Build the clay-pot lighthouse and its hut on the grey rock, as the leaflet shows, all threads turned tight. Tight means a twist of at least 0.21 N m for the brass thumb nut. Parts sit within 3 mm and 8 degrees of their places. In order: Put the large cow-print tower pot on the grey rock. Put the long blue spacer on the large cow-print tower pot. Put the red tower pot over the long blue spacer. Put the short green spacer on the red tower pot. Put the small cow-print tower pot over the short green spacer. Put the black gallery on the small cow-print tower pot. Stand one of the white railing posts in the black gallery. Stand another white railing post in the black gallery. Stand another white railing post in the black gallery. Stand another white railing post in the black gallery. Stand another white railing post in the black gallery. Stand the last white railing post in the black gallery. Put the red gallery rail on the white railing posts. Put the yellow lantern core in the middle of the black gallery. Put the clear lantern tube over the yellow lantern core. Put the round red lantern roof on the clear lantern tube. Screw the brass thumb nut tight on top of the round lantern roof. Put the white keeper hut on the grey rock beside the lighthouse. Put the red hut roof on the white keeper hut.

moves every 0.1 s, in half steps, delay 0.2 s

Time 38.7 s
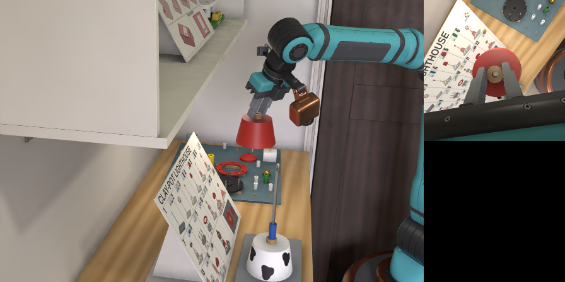C522 R531610567474590535581500559025

R531462360
R531476362
R531490371
R526510394
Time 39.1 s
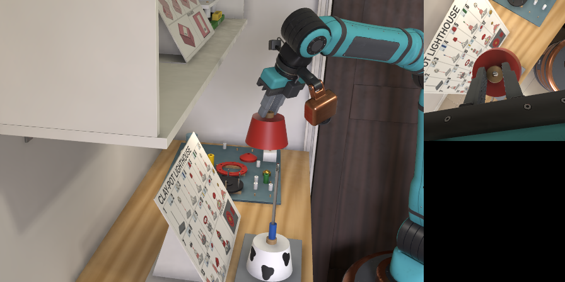C522 R536602545474590535581500559025

R518532427
R511558458
R506582483
R504590493
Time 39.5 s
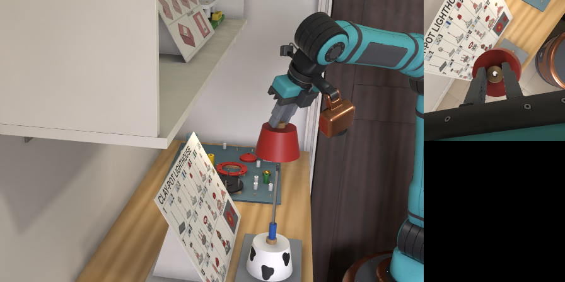C522 R540603527474590536581500559025

R504582498
R504558500
R504532500
hold
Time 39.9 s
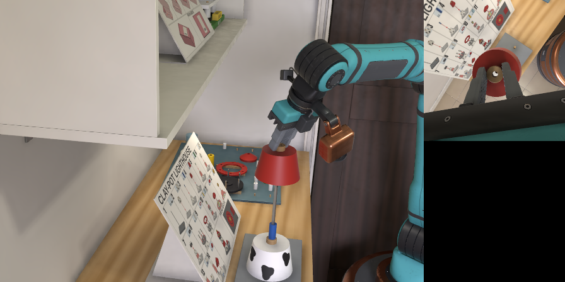C522 R540617525474590535581500559025

hold
hold
hold
hold
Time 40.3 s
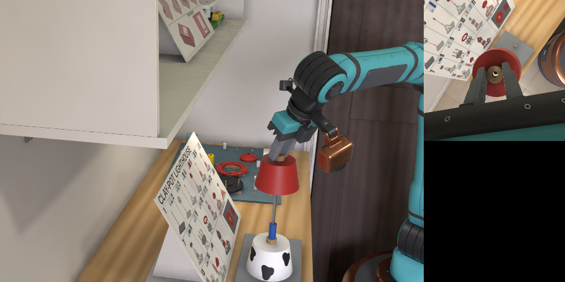C522 R540621525474590535581500559025

R502498501
R502500501
R502504501
R502508501
R503510499
R504510500
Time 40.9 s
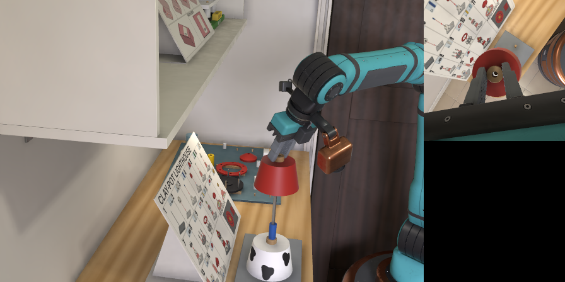C522 R540622525474590535581500559025

R504510500
R504510500
R502510501
R502510501
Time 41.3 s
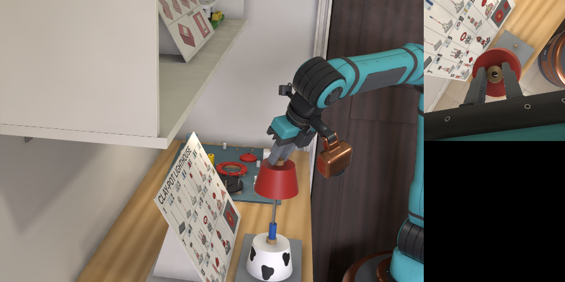C522 R540624525474590535581500559025

R502512501
R504512500
R504512500
R504508500
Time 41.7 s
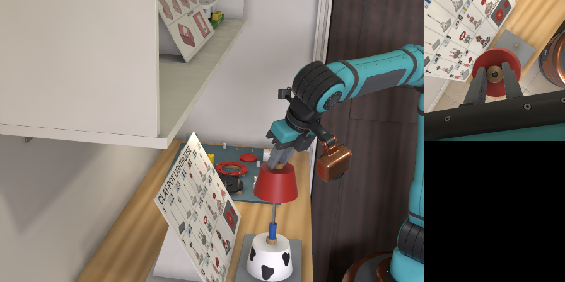C522 R540626525474590535581500559025

hold
hold
hold
R503516499
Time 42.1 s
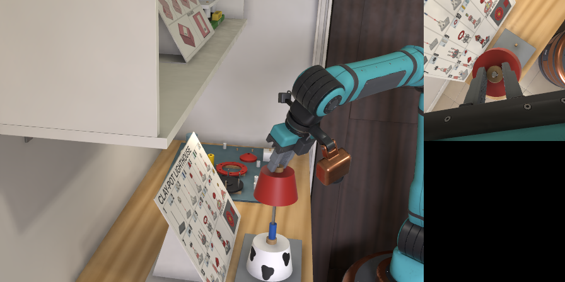C522 R540628525474590535581500559025

R503536499
R503560499
R504574500
R503588499
R503596502
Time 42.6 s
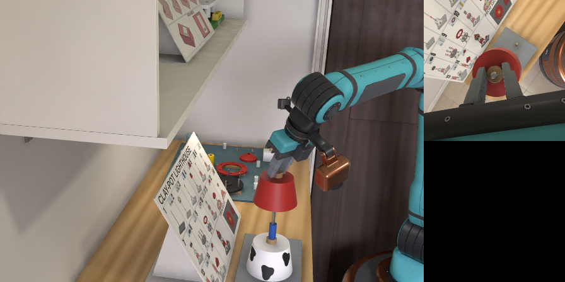C522 R540633525474590535581500559025

R503596502
R503590502
R504576500
R503562499
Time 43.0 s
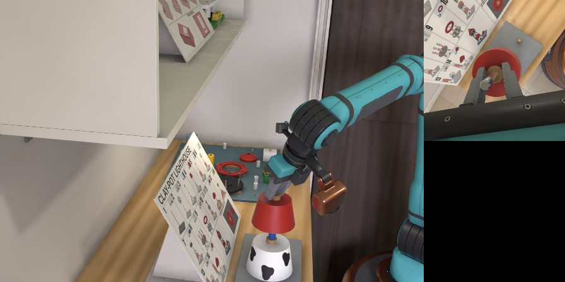C522 R540648525474590535581500559025

R503546499
R503532499
R503518499
R503508499500500500510
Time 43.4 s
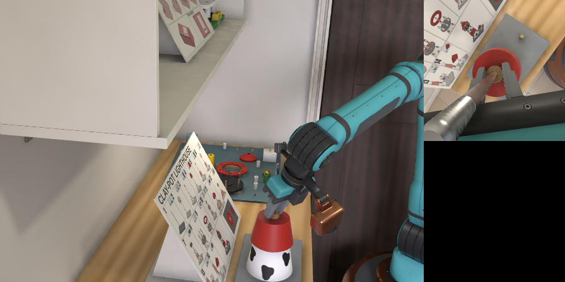C522 R540660525474590535581500559025

hold
hold
hold
hold
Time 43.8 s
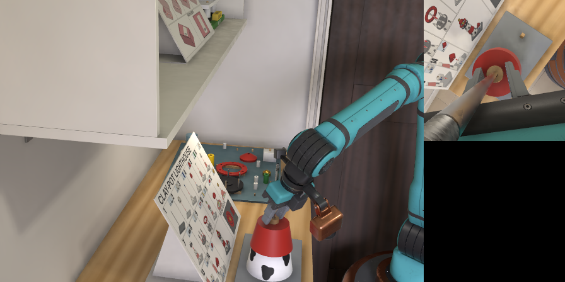C522 R540663525474590535581500559035

hold
R512476488
R524454475
R546432467497500501500
R562424470
R578436498497500498500
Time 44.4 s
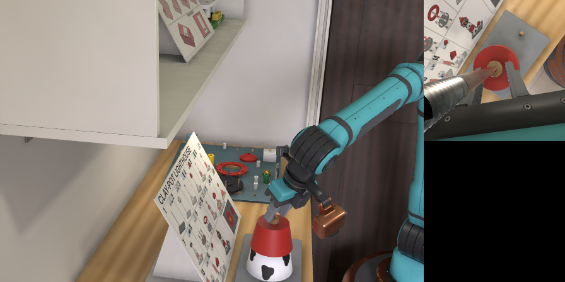C522 R542659523475590535581500559035

R586458531
R585488572497500498500
R576510602497500498500
R560526622497500498500
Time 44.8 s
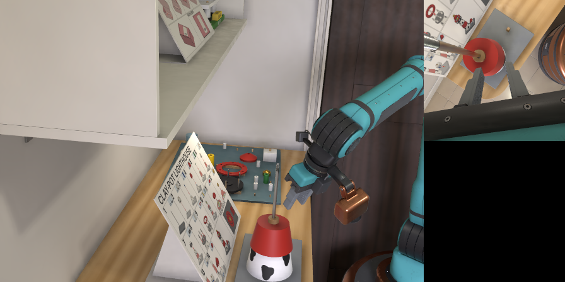C522 R554650523475591534581500559035

R544534633498500496513
R526538639498500496500
R512538643496500495500
R501536643
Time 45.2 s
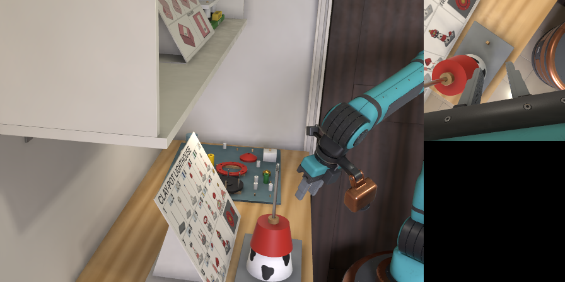C522 R562654542476592532581500559047

R492534645497500498500
R486532643497500498500
R482532646
R481532645
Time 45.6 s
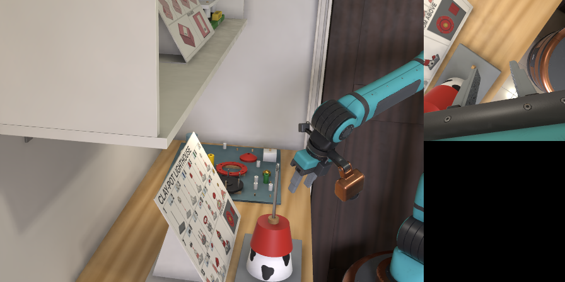C522 R562660565478593530581500559048

R481532645
R481530645500500500500
R481532645
R482532646
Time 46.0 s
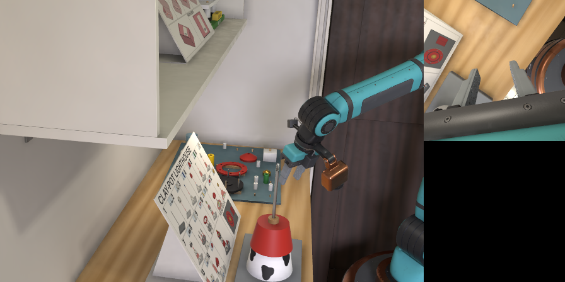C522 R559666588479593529581500559048

R482532646
R484534647
R485536645
R487538646
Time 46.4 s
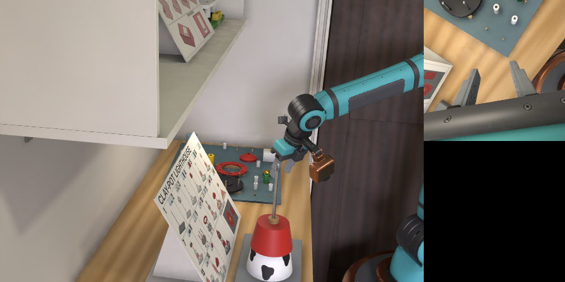C522 R556672611479594528581500559048

R489540643
R489542635
R490544622
R493544594
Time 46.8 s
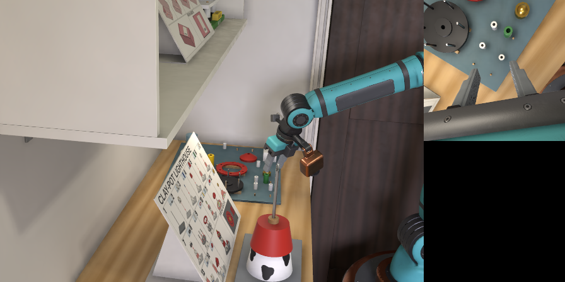C522 R553678634479594528581500559048

R497542563
R498528534
hold
hold
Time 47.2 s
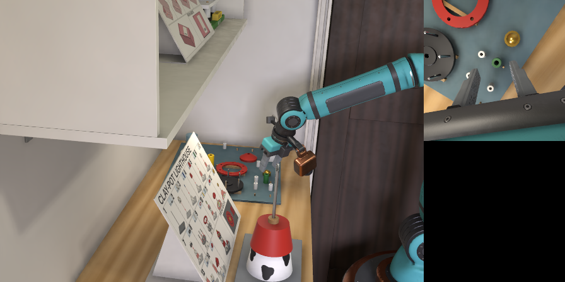C522 R552686648479594528581500559048

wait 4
R501498498
hold
hold
R501510498500500500486
R501522498
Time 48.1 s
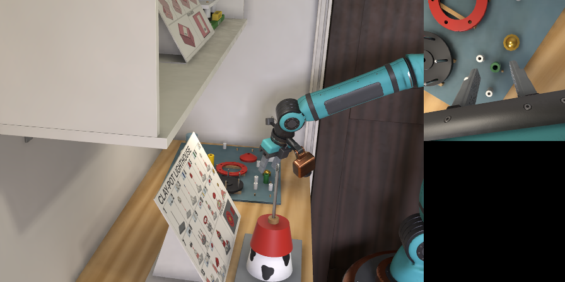C522 R552687649479593529581500559048

R500534500
R502538501
R503536499
R503526499
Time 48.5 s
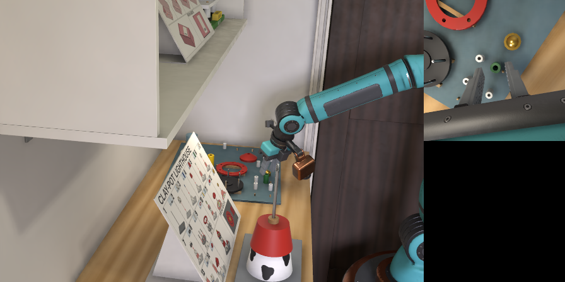C522 R552690649479593529581500559034

R503514499
R503506499
hold
hold
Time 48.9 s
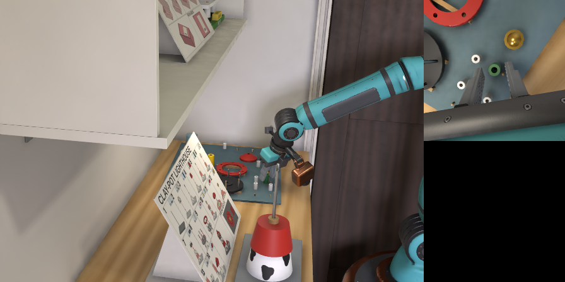C522 R552695649479593529581500559034

R502498501500500500466
hold
hold
hold
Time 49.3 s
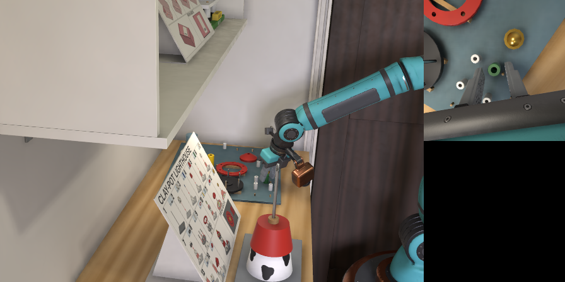C522 R552695649479593529581500559024

R501488498
R501470498
R500452488
R500442472
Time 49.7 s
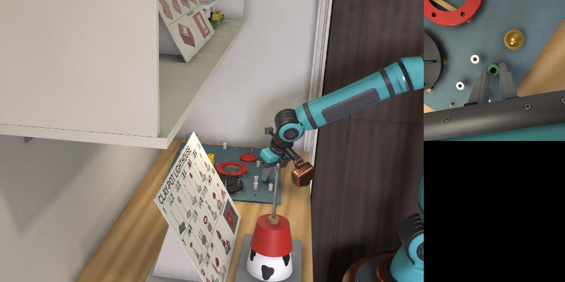C522 R552695649479593529581500559016

R498434445
R497428419
R495420396
R495414385
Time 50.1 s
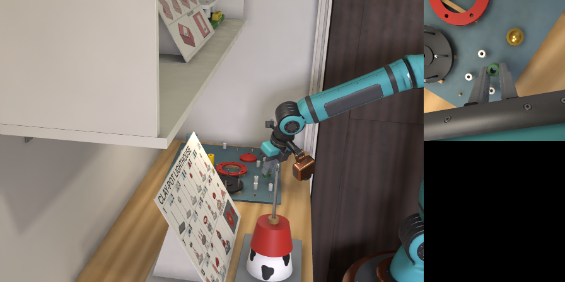C522 R551687645479593529581500559016

R493414379
R494414378
R492416377
R494416375
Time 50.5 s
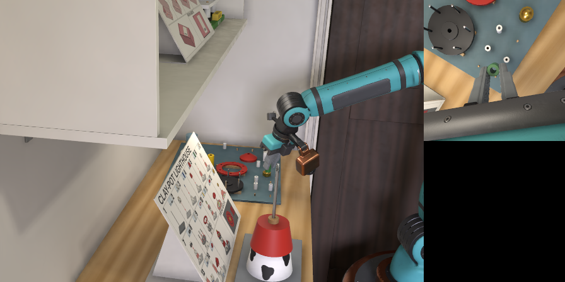C522 R550674628479593529581500559016

R494416375
R494416375
R492414377
R492414377
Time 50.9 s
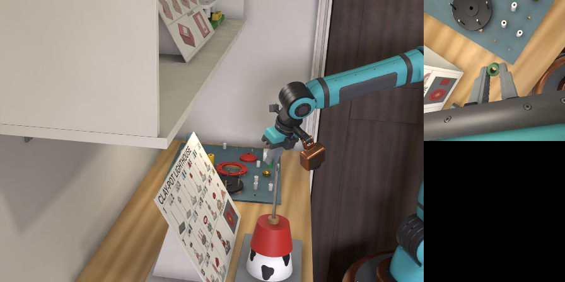C522 R549661609479593529581500559016

R492414377
R494418375
R492420374
R492420374
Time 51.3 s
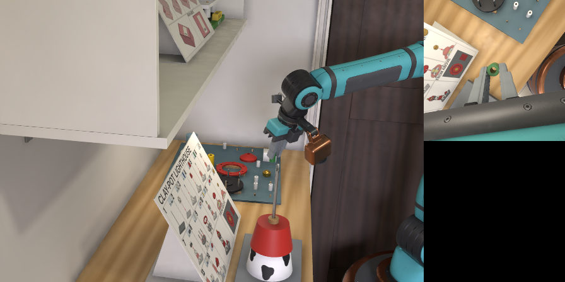C522 R548648589479593529581500559016

R491424371
R489426370
R489430367
R489434367
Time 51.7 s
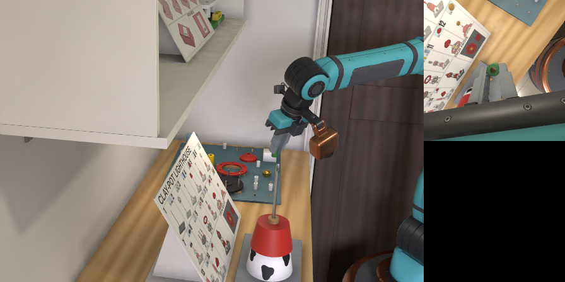C522 R546635569479593529581500559016

R488438365
R488442365
R488450369
R489460379
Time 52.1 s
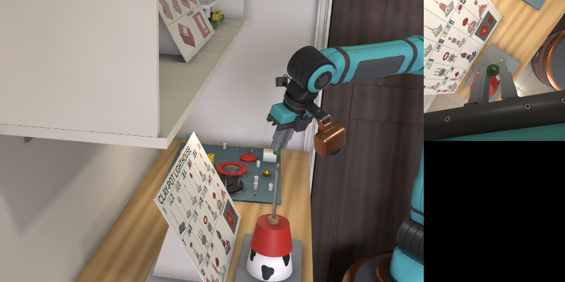C522 R544625548479593529581500559016

R492476404
R495494434
R498506464
hold
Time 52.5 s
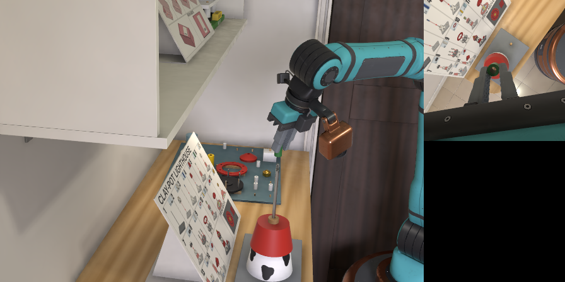C522 R542618528479593529581500559016

hold
hold
hold
hold
